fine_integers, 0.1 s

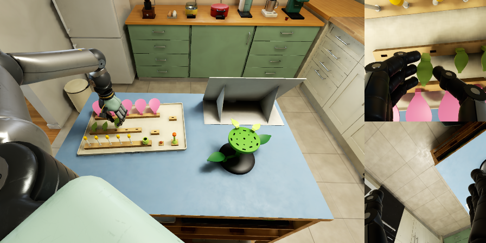R 463 -374 482, 0 0 -100, 0 100 0, 126, tips 0 -75 145, 23 74 147, 0 74 147, -23 74 147. L 428 628 86, -1 0 -100, -46 89 0, 22, tips 0 20 144, 23 -16 146, 0 -20 147, -23 -17 146. Base. Head 34 48. Camera 120 46 716, 56 37 -74, 55 -83 0
46335,-37413,48182,3,-31394,10,12610,0,-7531,14509,2303,7363,14674,0,7363,14674,-2303,7363,14674,42847,62790,8587,7387,-30427,8,2249,0,2032,14415,2303,-1562,14566,0,-1987,14682,-2303,-1717,14582,0,0,0,5851,8334

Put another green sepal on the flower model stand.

46306,-37467,48172,0,-31407,-15,12610,0,-7528,14510,2303,7360,14675,0,7360,14675,-2303,7360,14675,43803,58987,9882,2068,-31221,-1,770,0,1786,14352,2303,-1552,14536,0,-1544,14561,-2303,-1790,14589,2,-4,-2,5867,8333
